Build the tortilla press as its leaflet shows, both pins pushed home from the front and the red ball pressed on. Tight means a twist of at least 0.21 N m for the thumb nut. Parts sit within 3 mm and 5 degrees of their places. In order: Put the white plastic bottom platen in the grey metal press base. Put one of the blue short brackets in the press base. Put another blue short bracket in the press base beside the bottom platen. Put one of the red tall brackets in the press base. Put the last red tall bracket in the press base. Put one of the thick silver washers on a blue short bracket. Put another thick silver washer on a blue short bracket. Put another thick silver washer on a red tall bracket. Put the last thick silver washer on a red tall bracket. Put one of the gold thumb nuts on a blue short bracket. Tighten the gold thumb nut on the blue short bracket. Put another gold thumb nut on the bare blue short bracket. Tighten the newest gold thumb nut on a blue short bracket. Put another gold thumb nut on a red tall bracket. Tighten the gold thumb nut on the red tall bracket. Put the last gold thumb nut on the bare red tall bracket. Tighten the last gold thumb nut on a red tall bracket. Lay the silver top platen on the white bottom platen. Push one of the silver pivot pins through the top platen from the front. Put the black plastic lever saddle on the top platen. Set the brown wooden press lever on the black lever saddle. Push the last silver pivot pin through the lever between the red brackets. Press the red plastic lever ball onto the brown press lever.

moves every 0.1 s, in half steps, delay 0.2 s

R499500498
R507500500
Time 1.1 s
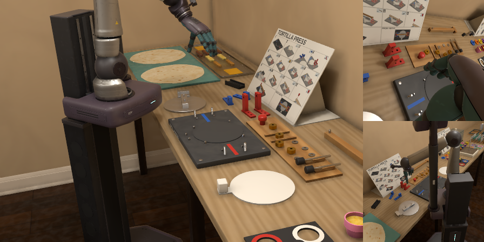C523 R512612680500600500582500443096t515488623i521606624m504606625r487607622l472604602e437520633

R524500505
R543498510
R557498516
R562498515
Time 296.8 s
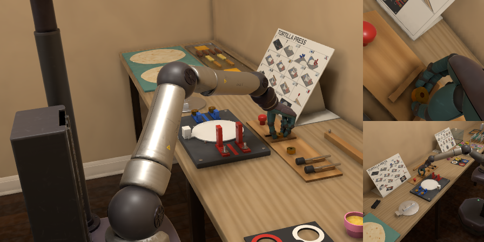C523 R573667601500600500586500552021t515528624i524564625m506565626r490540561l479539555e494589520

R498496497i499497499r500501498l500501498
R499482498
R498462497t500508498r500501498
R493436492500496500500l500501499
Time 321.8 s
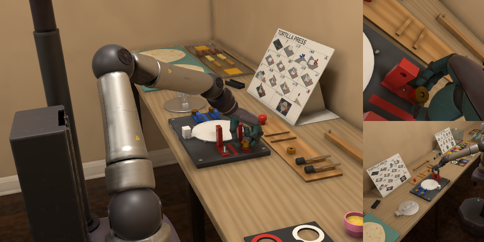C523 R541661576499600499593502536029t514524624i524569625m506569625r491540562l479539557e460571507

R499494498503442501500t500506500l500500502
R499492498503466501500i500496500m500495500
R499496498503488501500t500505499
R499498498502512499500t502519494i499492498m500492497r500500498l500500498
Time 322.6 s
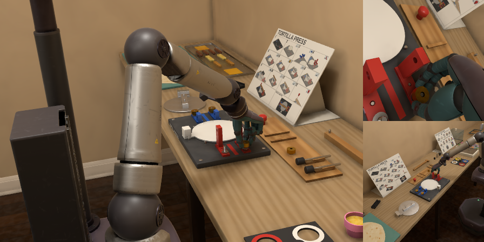C523 R541661576499600500566501575019t516530624i524563625m506564625r490540564l479539558e478563494

R501496497499616498500t502520493i498492498m500490496l501500498e380600601
R501496497499622498500r500500497l500500498
R501496497499626498500t501514496i499495499m500492498l500500498
R501496497499626498500r500501497l500500498
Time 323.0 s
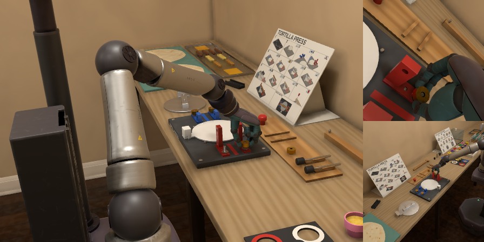C523 R541661576498600500596502528019t515530624i524563625m506564625r490540561l479540555e458573509

R500498496499606498500t501513496m500493497l500501498
R500498496499566498500t501514496i499494498m500492497r500501498
R500498496498530501500r500501498l500501499
Rt501513496i499495498m500493497r500501499l500501499
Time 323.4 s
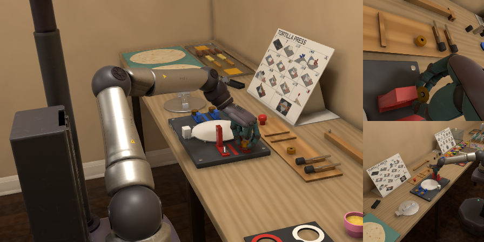C523 R541661576500600500588500452019t515530624i524564625m506565625r490541558l478540552e454594525

Rt501512497i499496499r500501499
Rt501514496i499495499r500502499
R498496497500502500500t500508498i500497499m500496498r500501500
R498496497500506500500t500501500i500499500m500499500r500499500
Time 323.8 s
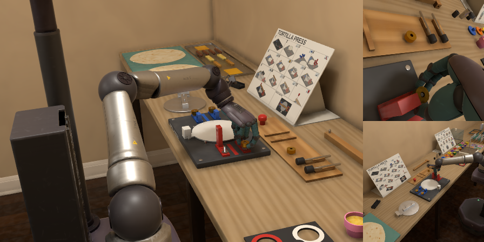C523 R541661576500600500584500445020t515529624i524564625m507565625r490542556l478541551e455595526

R500496496500490500500t500498500i500502500m500502500
R500498496501448502500t500496500i500504500m500504500
R498498497501408502500t500496500i500505500m500504500
R498498497503382501500i500503500
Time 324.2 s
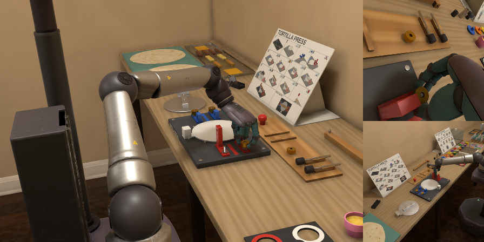C523 R541661576500600499585500447023t515527625i524565625m507566625r490542556l478542551e455595526

R498498497502374499500r500499502l500499502
R499500498502372499500r500499503l501498503
R497500499502378499500i500501500r500499507l501498505
R499498498502392499500
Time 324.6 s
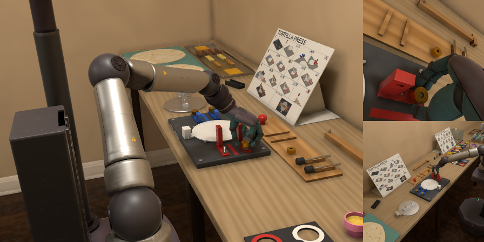C523 R541661576499600499599501510030t515524625i524569625m507569626r490541557l478541552e453580515

R497496499503404498500
R497494499503422498500t500506500i500495500m500494500r500500504l500500504
R497494499504442500500i500495500
R499494498503466501500t500506500i500495500m500494500
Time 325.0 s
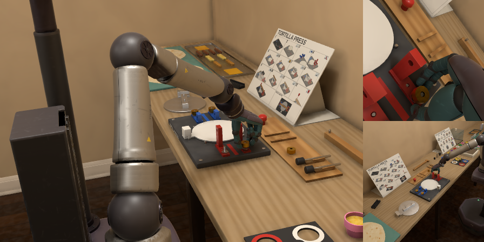C523 R541661576499600499574502567030t515524625i524569625m507569626r490540563l479539557e471565499

R499496498503488501500t500505499i499499500m499498499
R499496498500514500500t501517495i499494498m499493496r500500498l500500498
R499498498500542500500t502526490i498489496m499488494r500500497l501500497
R499498498500566500500t501518494i499493498m500491497e394530565
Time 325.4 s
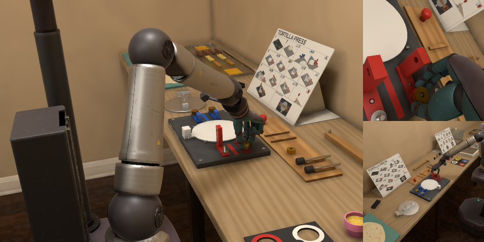C523 R541661576499600500560501580022t515528625i524565625m506565626r490540566l479539560e482562492

R499498498500584500500t501515495i499495498m500492497r500500497l501501497
R499496498499602498500t501518494i499493498m500491497r500500497
R499496498499616498500t501520493m499490496l500500498
R499494498498624497500t501522492i499491497m499489495r500500497l500500498
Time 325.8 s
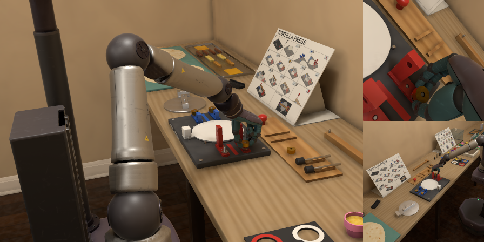C523 R541661576498600500586502552019t515530624i524564625m506565625r491540562l479540556e468566501

R501494497499624498500l500500498
R501496497499624498500r500500497l500501498
R501496497499608498500t501512497i499495499m500493498r500500499l500500499
R500496496499574498500t501501500i499500500m500499500r500500501l500500501
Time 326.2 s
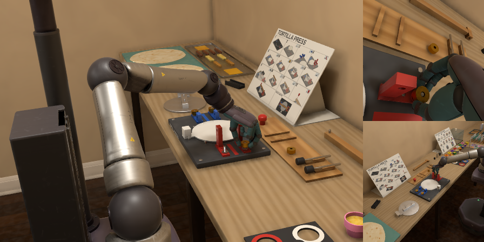C523 R541661576499600500598501482019t515530624i524563625m506565625r491540559l479540553e452583517

R500496496500520500500t501498500i500502500m500502500
R500496496501456502500t501496500i500504500m500504500
R500496496501408502500i500504500r500500501
R498498497501384502500i500502500
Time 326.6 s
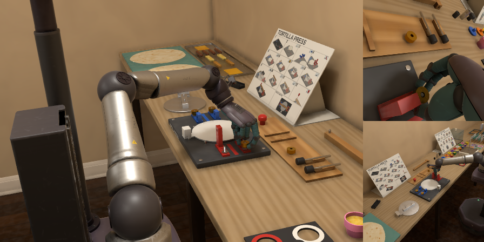C523 R541661576500600500585500448023t515528624i524565625m506566625r491540560l479540554e454595526

R498500497500376500500
R498502497500374500500
R498500497502378499500t500499500i500501500r500500502l500499502
R499498498502392499500t500498500l501498503
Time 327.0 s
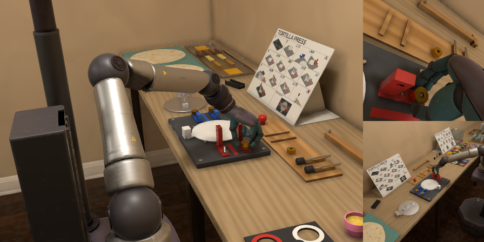C523 R541661576499600500599501511028t515526624i524568625m506569626r491540560l479540554e453580515

R497496499503402498500
R497496499503422498500t500505500i500497500m501494499r499500504l500500504
R497494499504442500500t500505500
Ri500497501m500494500
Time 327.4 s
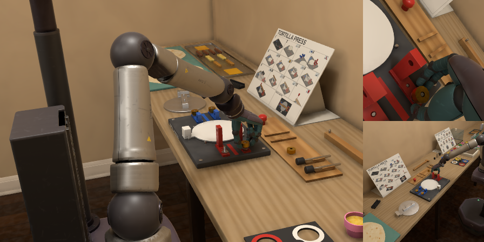C523 R541662576499600499574502568030t515524624i524569625m506569626r491540562l479538557e471565499

R497494499503490501500t500499500i500497501m499500500
R497496499500516500500t499500500i500499500m500499500
R498498497500544500500t501515496i499495498m500493497r500501499l500500499
R498500497498568501500t502527491i498489496m500487495r500500497l501500497e391534567
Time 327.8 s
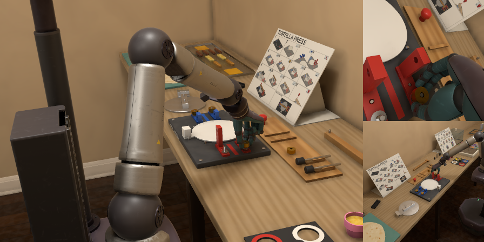C523 R541661576499600500560500580023t515527625i524565626m506565626r490540566l479539560e482562492

R498500497500586500500t503525492
R499498498499604498500t503524491i498489496m499487494r500500497l501501497
R499496498498616497500t503525490i498488496m499486494r500500497l501501497
R500496500498624497500
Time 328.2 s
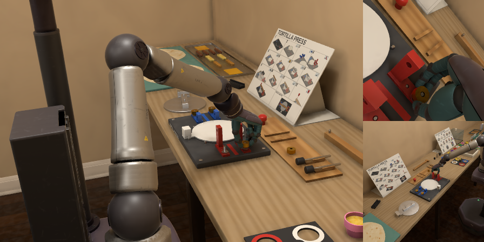C523 R541661576498600500590502543018t515531624i524564625m506564625r490540563l479539557e462570505

R501496497499626498500t503523492i498489497m500487495r500500497l500500498
R501496497499626498500
R501496497499602498500t503521493i498490497m501489496r500501497l500500498
R501498497499562498500t502519494i498491497m501490496l500501498
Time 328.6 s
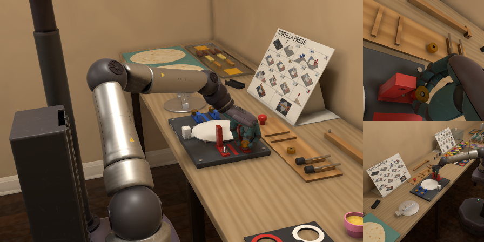C523 R541661576499600500598501480018t515531624i524564625m505564625r490540560l479540554e451584518

R501496497500526500500t502516494i498492497m500491496l500501498
Rt501512496i499494498m500493497r500501499
Rt501509498i499496499m500495498r500501499l500501499
Rt501511497i499495499m500494498
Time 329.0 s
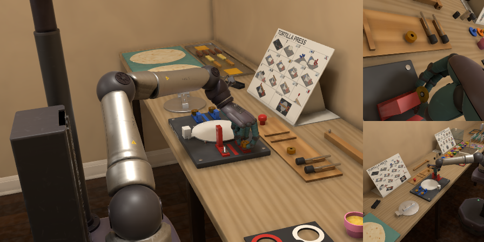C523 R541661576500600500584500446019t515530624i524564625m506564625r490541557l478541552e454595526

Rt501513496m500493497r500501499
Rr499501499
Rr499502499
hold
Ri499494498
hold
Rt501514496
hold
R499496498500502500500t501511497i499496499m500494498
R499496498500506500500t500504499i500499499m500498499
R499496498500504500500t500499500i500501500m500501500
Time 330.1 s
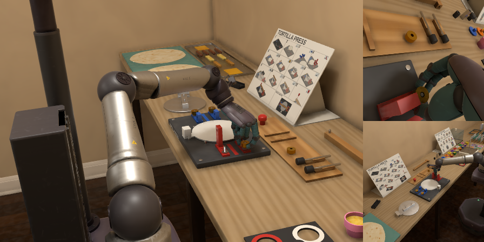C523 R541661576500600500584500446019t515530624i524564625m506564625r489543556l478542551e455595526

R501496497500468500500t500497500i500503500m500503500
R501496497501424502500t500496500i500504500m500504500
R498496497501390502500i500503500
R497498495502378499500i500501500
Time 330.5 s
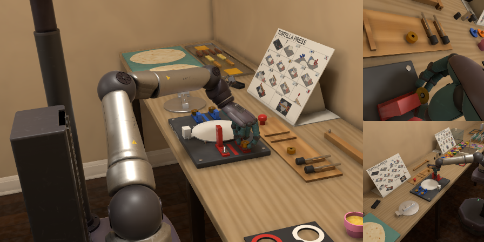C523 R541661576500600500588500452025t514527624i524566625m506566626r489543556l478542551e455595526

R498500497502374499500
R496502498502376499500m500501500r500499501l500500501
R497500499502386499500i500501500r500498504l501498503
R497498499502398499500r500499503l500499503
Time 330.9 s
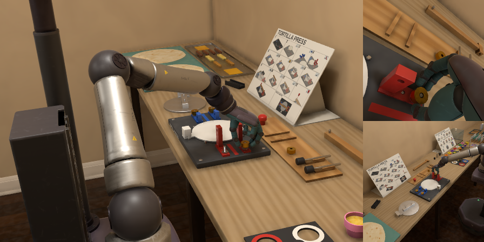C523 R541661576499600499598501521029t514525624i524568625m506569626r489543556l478542551e454578513

R499496498502412499500t501504501i500497501m501495500r500498509l501498507
R499494498502434499500
R499494498504458500500t500505500i500496500m500494500
R497494499503484501500t500505499i499497499m500498499
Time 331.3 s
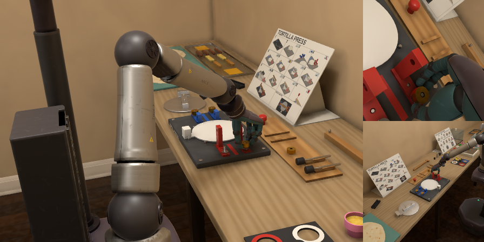C523 R541661576499600499569501572026t515526625i524568626m506567626r490541563l478540557e474564498

R497496499503506501500t501513496i499494498m500495497r500500498l500500498
R499498498500534500500t501515495i499493498m500494497r500500497l501500497
R499498498500560500500t501516495
R499498498500580500500t503520494i499491498m499492497r500500497l501501497e379546578
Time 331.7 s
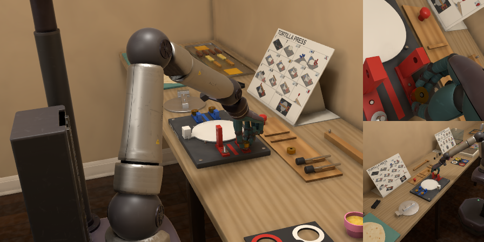C523 R541661576499600500563501578020t515529624i524565625m506564625r490540565l478539558e481562493

R499496498499598498500t504523492i498489497m499490496r500500497
R499496498499612498500t504525491i498488496m499489495l500500498
R500494500499622498500m500489496r500501497l500500498
R500494500499626498500t504523492m500490496l500501498
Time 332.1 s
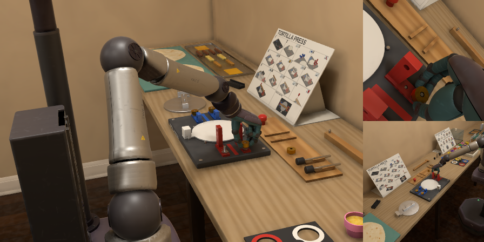C523 R541661576498600500591502541018t514530624i524564625m506563624r490540561l479540555e464568504

R500494500499626498500i498489497m500491497r500501497l500501498
R499496498498618497500t503516496i499493498m500494498r500500499
R499496498499586498500t501505499i500498499m500498499r500500501l500499501
R499496498499540498500t500499500i500501500m500501500
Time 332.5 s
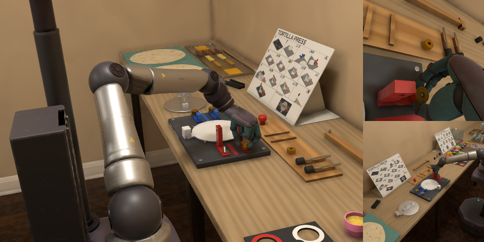C523 R541661576499600501595501470019t513530624i524564625m506563625r490541558l478541552e452586520

R499496498500474500500t501497500i500503500m500503500r500500501
R499496498500422500500t501496500i500505500m500504500
R498496497500390500500i500504500
R498498497500378500500i500502500
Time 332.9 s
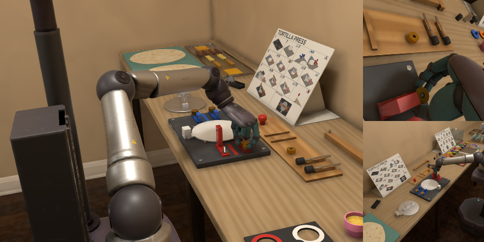C523 R541661576500600500589500455024t513527624i524566625m506566625r490541559l478540554e454594526

R500500496500376500500t501498500m500501500r500500502l500500502
R500500496502378499500m500501500l501499503
R498500497502390499500t501499500i499501500m500501500l501498503
R499498498502400499500t501500500r500500502l501499503
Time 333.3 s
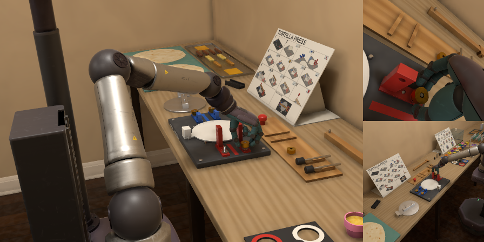C523 R541661576499600499595502532030t514524624i524569625m506569625r490541561l478539555e459573508

R497496499502416499500t501505500i500496500m500495500r500500505l500500503
R499494498503438501500i500496500l500501503
R499494498503462501500t500505500i500496500r500500503
R499494498503484501500t500501500i500498500m500499500
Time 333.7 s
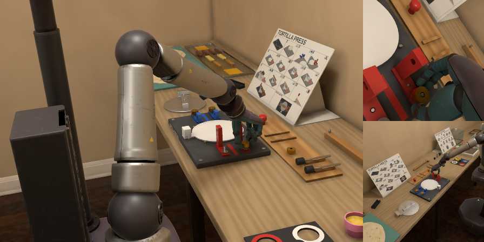C523 R541661576500600499569501573026t515526624i524568625m506567625r490540564l479538558e474564497

R499498498502508499500t501516495i499493498m500493497r500500498l500500499
R499500498500538500500t503525491i498489497m500489495r500500497l501500497
R499500498500562500500t502521493i499492497m500491496e400532562
R499498498500582500500t502522493i499492497m500491496r500500497l501501497
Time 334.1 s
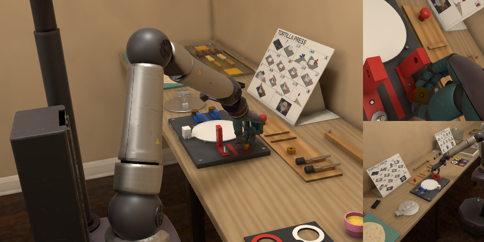C523 R541661576499600500566501576020t515529624i523564625m506563625r490541564l479539558e479563494

R500498500500600500500t503524492i499490497m500489496r500500497
R500496500499614498500t503527490i498489497m499488495l500500498
R500496500499622498500t504528489i498488497m499487495r500500497l500500498
R499496498498626497500t504527490i498489497m499488495l500500498
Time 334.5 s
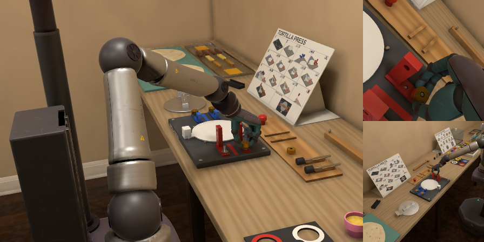C523 R541661576498600500592502539019t515529624i524563624m507563624r490541561l479540556e463569504

R501496497499626498500t504525491i498490497m500489496r500501497l500501498
R501496497499614498500t503523492i498491497m500490496r500501497l500501498
R501498497499578498500t503521493i499492497m500491496l500501498
Rt503519494r499501498
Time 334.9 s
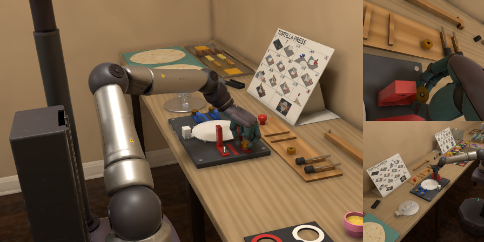C523 R541661576499600500595501468019t515529624i523563625m506563625r490541558l479540553e451587520

Rt503518494i499493497m500492496l500501499
Ri499493498r500501499
Rt503520494m500491497r500501499
R501496497500502500500t502513497i499495499m500494498r500501500
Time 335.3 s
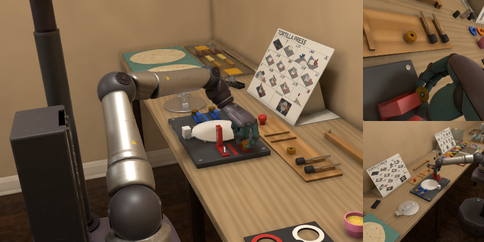C523 R541661576500600500584500446020t515529624i524564624m506564625r490542556l478541551e454595526

R501496497500508500500t500503500i500499500m500498500r499500500
R501496497500498500500t500498500i500501500m500501500r500499500
R499498498500460500500t500497500i500504500m500504500
R499498498500416500500t500497500i500504500
R498498497501386502500i500502500e475412429
